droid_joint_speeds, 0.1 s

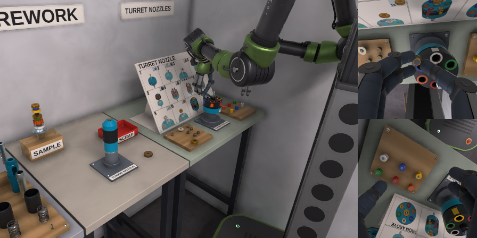R joints -3 -34 125 -38 -79 -105, 274 -277 143, 0 0 -100, -36 93 0, 88, tips 0 -53 145, 12 52 147, -12 52 147. L joints -37 10 86 38 -86 106, 411 -115 145, 0 1 -100, -39 -92 -1, 5, tips 0 12 145, 12 -11 146, -12 -9 146. Torso joints 787. Base. Camera -11 961 602, 39 -80 -46, -88 -47 6

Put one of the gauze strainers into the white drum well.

[0.00, 0.00, 0.00, 0.00, 0.00, 0.00, 0.30, 0.000, 0.000, 0.000, 0.000, 0.000, 0.000, 0.000, 0.000, 0.000, -0.11, 0.04, -0.09, 0.01, 0.07, 0.02, 0.98, 0.000, 0.000, 0.000, 0.000, 0.000, 0.000, 0.000, 0.000, 0.000, 0.000, 0.000, 0.000, 0.00]
